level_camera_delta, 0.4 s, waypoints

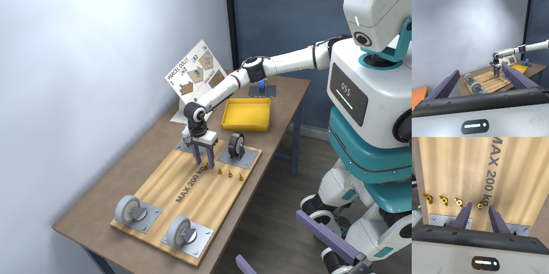R -132 867 869, 0 100 0, -87 0 49, 52. L 47 492 286, -54 7 84, 84 -3 55, 128. Base. Camera 919, -10 64 76, 99 15 0

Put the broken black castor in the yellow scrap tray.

R512391506495500502500 L500500500 B500500500
